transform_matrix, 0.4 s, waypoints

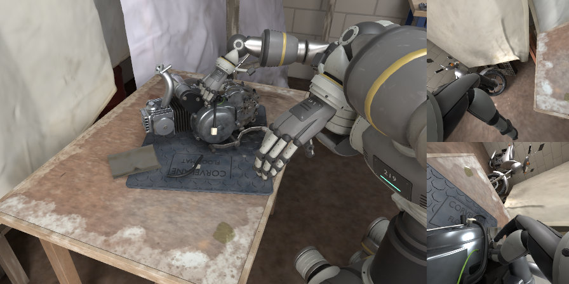R 370 -609 191, 22 -29 -93, 80 60 0, 11, tips 15 22 104, 13 53 105, 5 38 56, -8 35 51, -18 34 46. L 469 -50 392, 0 0 -100, -100 0 0, 81, tips 13 10 103, 18 -89 104, 3 -90 105, -11 -90 102, -24 -88 86. Camera 749 296 739, -32 -74 -59, -92 40 0
right matrix: -0.558 0.801 0.215 0.370 0.748 0.598 -0.286 -0.609 -0.358 0.001 -0.934 0.191; gripper: 0.011; thumb: 0.015 0.022 0.104; index: 0.013 0.053 0.105; middle: 0.005 0.038 0.056; ring: -0.008 0.035 0.051; little: -0.018 0.034 0.046
left matrix: 0.001 -1.000 0.000 0.469 -1.000 -0.001 0.000 -0.050 0.000 0.000 -1.000 0.392; gripper: 0.081; thumb: 0.013 0.010 0.103; index: 0.018 -0.089 0.104; middle: 0.003 -0.090 0.105; ring: -0.011 -0.090 0.102; little: -0.024 -0.088 0.086

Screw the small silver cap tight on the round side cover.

right matrix: -0.558 0.803 0.211 0.370 0.749 0.597 -0.289 -0.610 -0.358 -0.003 -0.934 0.191; gripper: 0.008; thumb: 0.012 0.025 0.104; index: 0.013 0.051 0.105; middle: 0.005 0.036 0.063; ring: -0.008 0.034 0.056; little: -0.017 0.033 0.050
left matrix: 0.001 -1.000 0.000 0.470 -1.000 -0.001 0.000 -0.051 0.000 0.000 -1.000 0.392
